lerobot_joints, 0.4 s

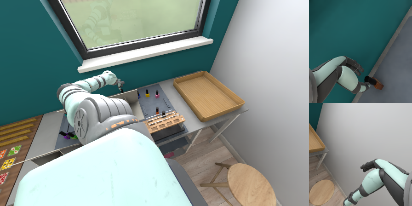R joints 117 73 -75 99 -120 102 -158, 494 -199 558, 0 0 -100, 100 0 0, 81, tips 13 -10 103, 18 89 104, 3 90 105. L joints -41 65 26 69 72 -41 44, 122 800 105, 0 0 -100, -41 -91 0, 30, tips 12 -18 104, 18 -61 105, 3 -60 105. Torso joints 309. Base. Head 60 48. Camera 62 70 674, 29 58 -76, 86 -50 -5
{"right_j1.pos": 116.8, "right_j2.pos": 72.7, "right_j3.pos": -75.4, "right_j4.pos": 99.4, "right_j5.pos": -120.3, "right_j6.pos": 101.9, "right_j7.pos": -157.8, "right_grip.pos": 100, "right_thumb_x.pos": 12.6, "right_thumb_y.pos": -10.4, "right_thumb_z.pos": 103.3, "right_index_x.pos": 17.8, "right_index_y.pos": 89.0, "right_index_z.pos": 104.3, "right_middle_x.pos": 3.4, "right_middle_y.pos": 89.6, "right_middle_z.pos": 105.3, "left_j1.pos": -40.9, "left_j2.pos": 64.8, "left_j3.pos": 25.7, "left_j4.pos": 69.1, "left_j5.pos": 72.2, "left_j6.pos": -40.7, "left_j7.pos": 44.4, "left_grip.pos": 37, "left_thumb_x.pos": 12.3, "left_thumb_y.pos": -18.0, "left_thumb_z.pos": 104.2, "left_index_x.pos": 18.2, "left_index_y.pos": -60.7, "left_index_z.pos": 104.8, "left_middle_x.pos": 3.1, "left_middle_y.pos": -60.5, "left_middle_z.pos": 105.2, "t1.pos": 308.5, "forward.pos": 0.0, "left.pos": 0.0, "turn_left.pos": 0.0, "pan.pos": 59.9, "tilt.pos": 48.0}

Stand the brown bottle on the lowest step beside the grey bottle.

{"right_j1.pos": 116.7, "right_j2.pos": 72.7, "right_j3.pos": -75.4, "right_j4.pos": 99.5, "right_j5.pos": -120.3, "right_j6.pos": 101.9, "right_j7.pos": -157.8, "right_grip.pos": 100, "right_thumb_x.pos": 12.6, "right_thumb_y.pos": -10.3, "right_thumb_z.pos": 103.3, "right_index_x.pos": 17.8, "right_index_y.pos": 89.0, "right_index_z.pos": 104.3, "right_middle_x.pos": 3.4, "right_middle_y.pos": 89.6, "right_middle_z.pos": 105.3, "left_j1.pos": -37.0, "left_j2.pos": 63.2, "left_j3.pos": 22.7, "left_j4.pos": 66.3, "left_j5.pos": 68.7, "left_j6.pos": -39.5, "left_j7.pos": 44.8, "left_grip.pos": 37, "left_thumb_x.pos": 12.4, "left_thumb_y.pos": -17.5, "left_thumb_z.pos": 104.0, "left_index_x.pos": 18.2, "left_index_y.pos": -60.7, "left_index_z.pos": 104.8, "left_middle_x.pos": 3.1, "left_middle_y.pos": -60.5, "left_middle_z.pos": 105.2, "t1.pos": 308.5, "forward.pos": 0.1, "left.pos": 0.0, "turn_left.pos": 0.0, "pan.pos": 59.8, "tilt.pos": 47.9}
